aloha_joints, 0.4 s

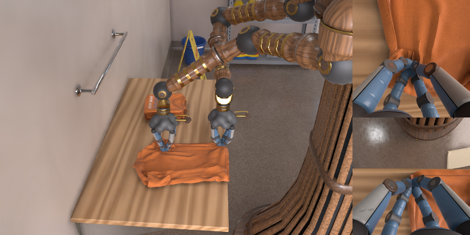R joints 52 73 -136 131 45 -69 51, 367 -163 27, 0 4 -100, 72 69 2, 1, tips 0 -9 180, 13 1 179, -1 11 179, -9 1 180. L joints -68 79 121 72 -96 -56 -49, 628 -124 23, 1 11 -99, -69 72 7, 0, tips 0 8 180, 12 4 180, 0 -11 179, -9 -1 183. Torso joints 456. Base. Camera 471 1145 1080, 6 -82 -57, -100 -6 -3
[-1.194, 1.385, 2.116, 1.252, -1.680, -0.980, -0.851, 0.00, 0.000, 0.008, 0.180, 0.012, 0.004, 0.180, 0.000, -0.011, 0.179, -0.009, -0.001, 0.183, 0.900, 1.274, -2.369, 2.279, 0.780, -1.202, 0.882, 0.00, 0.000, -0.009, 0.180, 0.013, 0.001, 0.179, -0.001, 0.011, 0.179, -0.009, 0.001, 0.180, 0.456, 0.000, 0.000, 0.000]

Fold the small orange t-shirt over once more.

[-1.196, 1.385, 2.115, 1.253, -1.678, -0.981, -0.850, 0.00, 0.000, -0.020, 0.161, -0.026, 0.000, 0.151, 0.000, 0.025, 0.152, 0.037, 0.000, 0.151, 0.898, 1.274, -2.366, 2.281, 0.783, -1.205, 0.883, 0.00, 0.000, 0.018, 0.161, -0.023, 0.000, 0.153, 0.000, -0.023, 0.153, 0.029, 0.000, 0.151, 0.456, 0.000, 0.000, 0.000]
